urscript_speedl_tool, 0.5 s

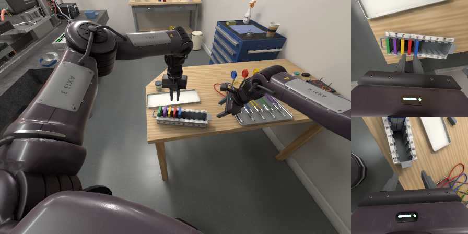R 224 489 494, -31 87 38, 24 -31 92, 64. L -4 459 544, 0 100 -1, 99 0 -12, 19. Camera 641, 0 74 67, 100 0 0

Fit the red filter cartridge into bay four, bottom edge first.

halt
